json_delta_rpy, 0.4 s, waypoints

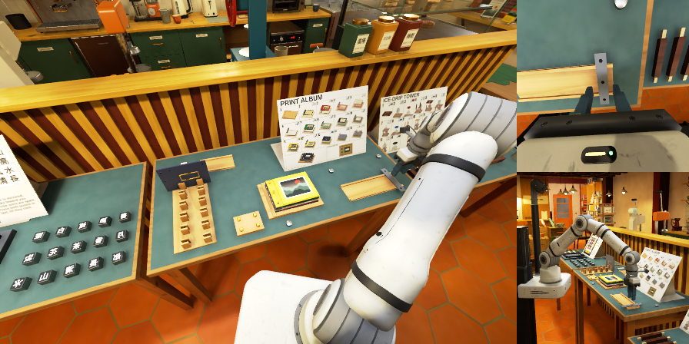R 616 -315 56, 0 0 -100, 43 -90 0, 36. Base. Head 9 49. Camera 1 162 667, 65 10 -75, 16 -99 0

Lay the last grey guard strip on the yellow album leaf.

{"arm": {"position": {"x": -0.1, "y": 0.5, "z": -40.3}, "rotation": {"roll": -0.1, "pitch": -0.1, "yaw": 0.0}}, "head": {"pan": -0.1, "tilt": 0.0}}
